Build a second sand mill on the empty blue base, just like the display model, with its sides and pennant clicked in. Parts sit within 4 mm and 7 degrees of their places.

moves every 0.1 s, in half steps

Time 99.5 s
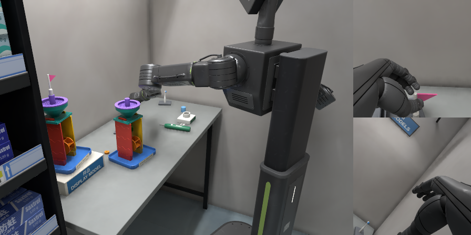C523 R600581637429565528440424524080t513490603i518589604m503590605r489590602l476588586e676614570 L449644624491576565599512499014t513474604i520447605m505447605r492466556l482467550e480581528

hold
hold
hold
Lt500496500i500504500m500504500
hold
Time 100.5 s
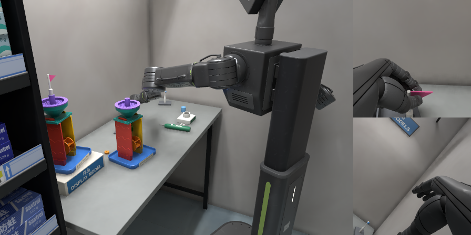C523 R600581637429565528440424524080t513490603i518589604m503590605r489590602l476588586e676614570 L448647626491576565599512499001t513469604i520456606m505456605r492466556l482467550e483583531

Lt500496499i499503499m500502499
Lt502483493i497508496m499507495r500500498l500500499
Lt503472485i496513493m499512492l501500498
L499490498t504470483i496515492m499514491r500500497
L499474498l501499498
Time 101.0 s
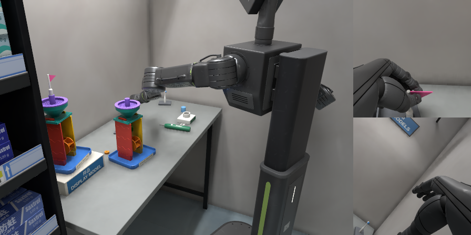C523 R600581637429565528440424524080t513490603i518589604m503590605r489590602l476588586e676614570 L448647626491576565599512499000t513466603i521458605m505457605r492466553l482467548e483583531

L499460498r500500498l501500498
L501454496r500500498l500500498
L501460496r500500498l500500498
hold
L501488497r500500498l500500498
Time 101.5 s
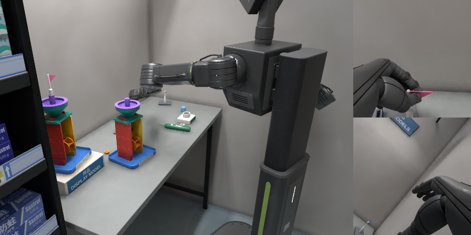C523 R600581637429565528440424524080t513490603i518589604m503590605r489590602l476588586e676614570 L448639626491576565599513499000t513466603i521458605m505457605r492467550l482467545e480579529

hold
hold
Li495515492r500499499l500499499
L499492496
L497466492
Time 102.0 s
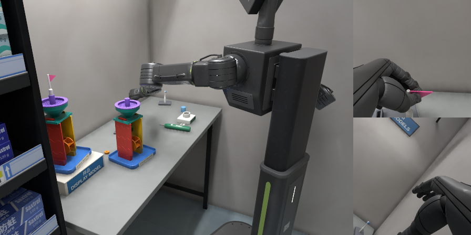C523 R600581637429565528440424524080t513490603i518589604m503590605r489590602l476588586e676614570 L448638626491576565599512499000t513466603i520457605m505457605r492466548l482466543e480579529

L493436486502502499500r500499499l500499499e477458477
L485404471502506499500e463432456
L477388455499510498500e455422440
L469382439499512498500e451420418
L465386426499514498500r499499499e456426407
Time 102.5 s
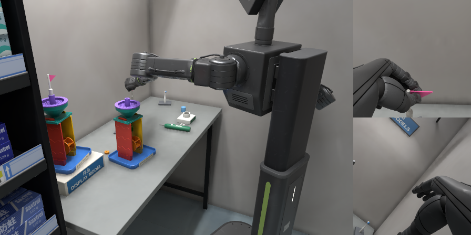C523 R600581637429565528440424524080t513490603i518589604m503590605r489590602l476588586e676614570 L444619619494576565599512495000t513466603i520457605m505457605r492465548l482465543e473567520

L461390414500514500500e461428393
L461398404500514500500
L466404395499514498500
L475410390499514498500
L486416384501514497500
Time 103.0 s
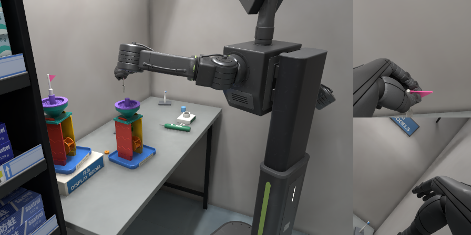C523 R600581637429565528440424524080t513490603i518589604m503590605r489590602l476588586e676614570 L438599600501576565598511485000t513466603i520457605m505457605r491464547l482465543e466554496

L497420380501516497500e502464363
L509426378499516498500e511472364
L518432374500516500500e519482365
L527438375500514500500
L533442373499514498500
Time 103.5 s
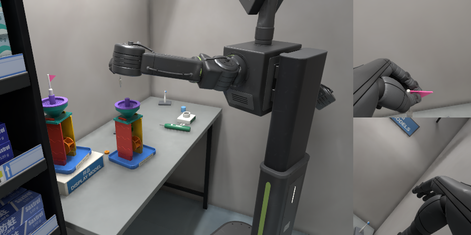C523 R599581636429565528440424524080t513490603i518589604m503590605r489590602l476588586e676614570 L440585575508575565596511476000t513466603i520457605m505457605r491464547l482465543e468550469

L539444373499514498500
L541446372499514498500
L544446374499516498500
L544448374499516498500
L543456372499516498500
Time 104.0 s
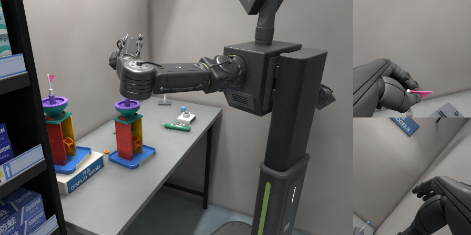C523 R599581636429565528440424524080t513490603i518589604m503590605r489590602l476588586e676614570 L448574550514575564594510467000t513466603i520457605m505457605r491464547l482465543e478558443

L543466372499514498500
L541494377499514498500
L537520391499512498500e576592434
L528542420499510498500e567576450
L517548453
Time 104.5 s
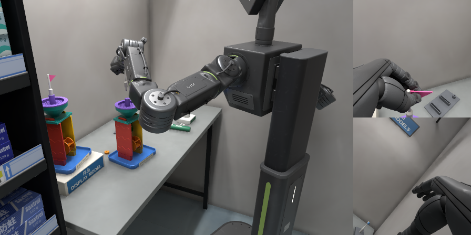C523 R600580636429565528440424524080t513490603i518589604m503590605r489590602l476588586e676614570 L456575528520575563591510460000t513466603i520457605m505457605r491464547l482465543e493574427

L510538480
L504522492
L501508497
hold
hold
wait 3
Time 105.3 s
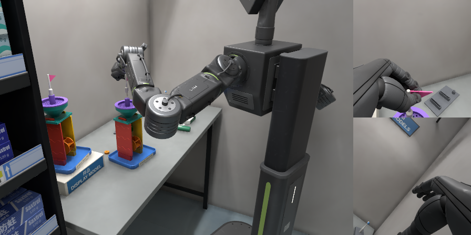C523 R599580636429565528440424524080t513490603i518589604m503590605r489590602l476588586e676614570 L456579527521575562591509459000t513466603i520457605m505457605r491464547l482465543e496577425

L501500502
hold
hold
L502500499
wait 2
L502500499501502504500
L503502501504504505500
L503508501
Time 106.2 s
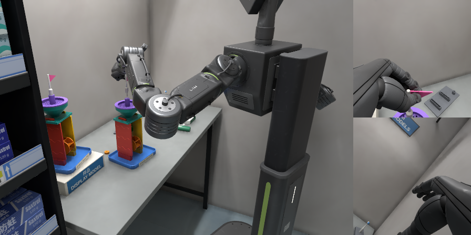C523 R599580636429565528440424524080t513490603i518589604m503590605r489590602l476588586e676614570 L456580527520575563590511458000t513466603i520457605m505457605r491464547l482465543e496578425

L503514501
L502520499
L500522500
L500522500
L500522500
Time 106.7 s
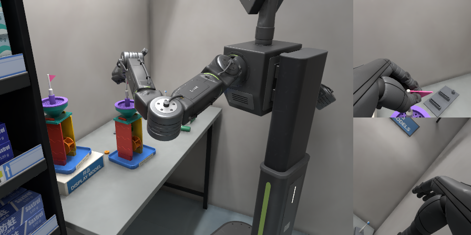C523 R600580636429565528440424524080t513490603i518589604m503590605r489590602l476588586e676614570 L456584527520575563590512457000t513466603i520457605m505457605r491464547l482465543e498579424

hold
L502508499
hold
hold
hold
L502504499
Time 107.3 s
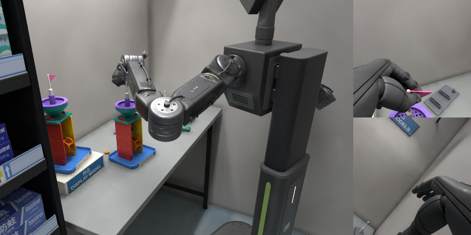C523 R600580636429565528440424524080t513490603i518589604m503590605r489590602l476588586e676614570 L456586527520575563590512457000t513466603i520457605m505457605r491464547l482465543e498579424

L502508499
L502510499
L502512499
L500516500
L501518502t503473485
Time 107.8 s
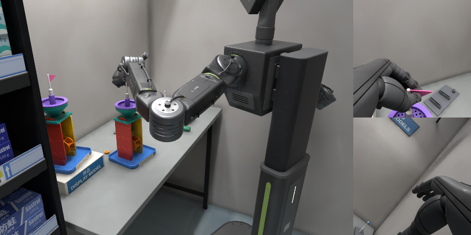C523 R600580636429565528440424524080t513490603i518589604m503590605r489590602l476588586e676614570 L456587527520574564590513457000t514465603i520457605m505457605r491464547l482465543e499579424

hold
hold
Lt503473484
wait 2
L500510500
L500504500500500500500t502479489i496513494m499512493e501508502
L500502500t500493497i499504498m500504498
